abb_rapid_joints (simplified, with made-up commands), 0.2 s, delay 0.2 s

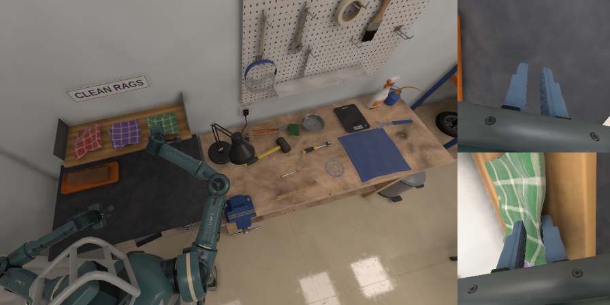R joints 106 29 -89 79 -116 68 -37, 678 -138 357, 77 3 -64, -64 -3 -77, 20. L joints 85 65 -95 131 61 -78 -15, 415 241 109, 38 3 -93, -92 -8 -38, 16. Torso joints 474. Base. Camera 30 -377 1218, 47 -6 -88, -20 -98 -4
T_ROB_R: MoveAbsJ [106.3,29.1,-89.4,79.3,-116.4,67.9,-36.8], v10, fine, tool0;
T_ROB_R: g_MoveTo 20.5;
T_ROB_L: MoveAbsJ [84.9,64.7,-94.8,130.9,60.6,-77.6,-15.3], v10, fine, tool0;
T_ROB_L: g_MoveTo 15.6;
Set_torso [474.1];
Set_base [0.0,0.0,0.0];

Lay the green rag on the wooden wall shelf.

T_ROB_R: MoveAbsJ [107.1,30.0,-90.0,81.3,-116.1,68.3,-35.6], v40, fine, tool0;
T_ROB_R: g_MoveTo 22.0;
T_ROB_L: MoveAbsJ [84.9,64.7,-94.8,130.9,60.5,-77.6,-15.2], v10, fine, tool0;
